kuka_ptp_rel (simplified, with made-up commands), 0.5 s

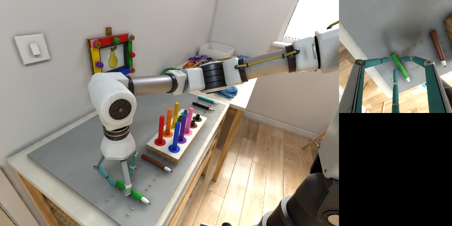R joints 61 1 -72 73 -124 96 35, 484 159 40, 0 0 -100, -86 -50 0, 39, tips 0 -26 200, 23 13 199, -23 13 199. Torso joints 368. Base. Camera 234 390 529, 37 -75 -56, -86 -50 9

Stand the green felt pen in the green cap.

PTP_REL {A1 -1.44, A2 -0.56, A3 0.00, A4 -1.56, A5 -1.76, A6 -0.97, A7 -0.93}
GRIP(23.8)
SET_thumb({thumb_x 0.0, thumb_y 6.2, thumb_z -0.5})
SET_index({index_x -9.2, index_y -5.4, index_z -0.1})
SET_middle({middle_x 8.5, middle_y -5.3, middle_z -0.7})
